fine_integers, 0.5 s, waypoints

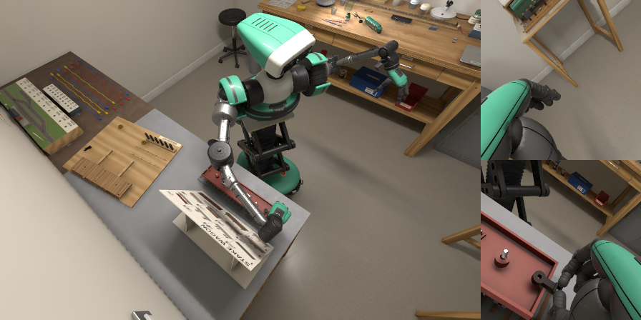R 546 -217 904, -14 -4 -99, -57 82 5, 0, tips 18 35 106, 19 55 107, 6 45 64, -10 42 57, -22 41 52. L 240 539 1029, 0 0 -100, -90 -43 0, 96, tips 15 12 123, 21 -106 124, 4 -106 125, -13 -107 122, -28 -104 102. Base. Camera 819 -410 1826, -53 15 -84, 35 94 -5
54647,-21697,90388,8947,-28613,-42,2,1773,3465,10602,1879,5464,10743,641,4471,6438,-1030,4230,5708,-2170,4106,5197,23964,53894,102919,26532,-16735,-26,9600,1506,1202,12308,2109,-10567,12423,400,-10621,12530,-1254,-10690,12154,-2814,-10437,10222,0,0,0

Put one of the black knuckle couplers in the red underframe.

54640,-21699,89295,8941,-28730,5,0,1785,3842,10479,1940,5085,10507,640,4479,6440,-1059,4170,5767,-2102,4021,5264,23972,53908,102902,26427,-16831,-40,9600,1505,1202,12308,2109,-10567,12423,400,-10621,12530,-1254,-10690,12154,-2814,-10437,10222,-10,-4,8
